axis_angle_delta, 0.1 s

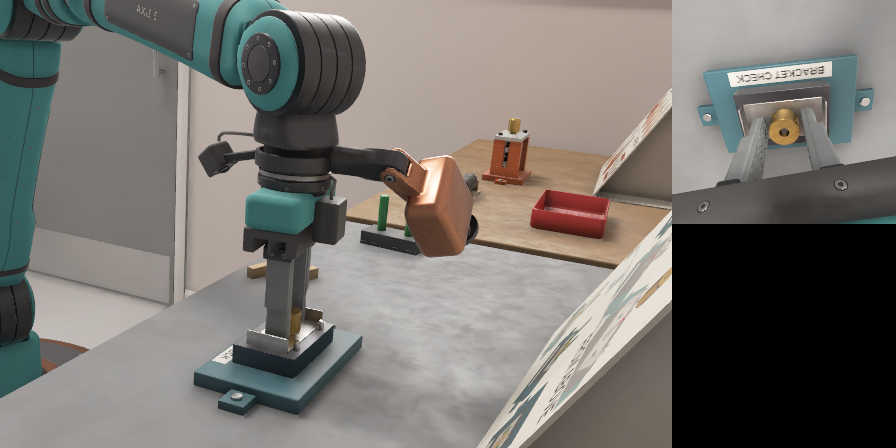R 843 -192 50, 0 0 -100, -29 96 0, 33. Camera 1193 -693 307, -50 82 -26, 84 54 8

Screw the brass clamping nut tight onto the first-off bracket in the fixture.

position: 0.0 0.0 -0.1; rotation: 0.00 0.00 1.00 35.7
